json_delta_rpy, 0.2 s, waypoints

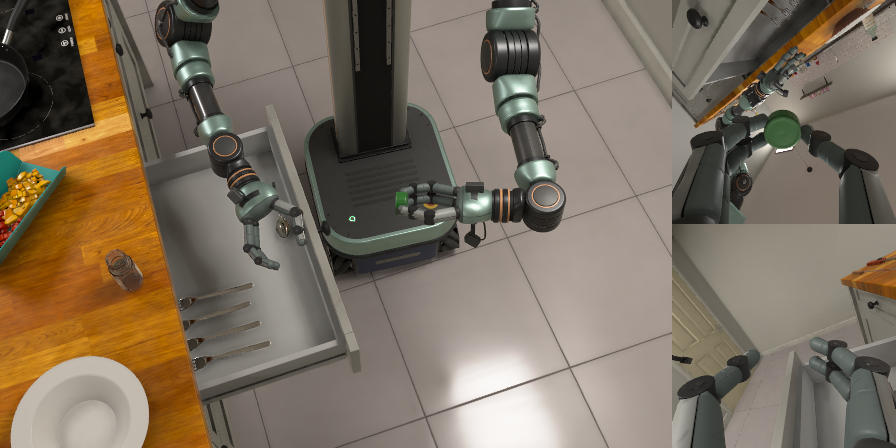R 556 -311 977, 95 31 -6, 26 -86 -44, 54, tips 0 -35 145, 12 36 146, -12 36 146. L 556 -82 1055, -30 -95 -7, 77 -29 57, 32, tips 0 25 145, 12 -25 146, -12 -24 146. Camera 1188 -280 2265, -46 5 -89, 21 98 -6

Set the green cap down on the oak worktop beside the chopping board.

{"right": {"position": {"x": 0.4, "y": 29.5, "z": 8.8}, "rotation": {"roll": 3.2, "pitch": 0.6, "yaw": 9.5}, "grip": 0.36, "thumb": {"thumb_x": 0.0, "thumb_y": 6.0, "thumb_z": -1.0}, "index": {"index_x": 0.0, "index_y": -6.0, "index_z": -1.0}, "middle": {"middle_x": 0.0, "middle_y": -5.0, "middle_z": -1.0}}, "left": {"position": {"x": 0.1, "y": 0.1, "z": 0.0}, "grip": 0.14, "thumb": {"thumb_x": 0.0, "thumb_y": -23.4, "thumb_z": -8.3}, "index": {"index_x": 0.0, "index_y": 19.3, "index_z": -6.0}, "middle": {"middle_x": 0.0, "middle_y": 19.3, "middle_z": -5.9}}}
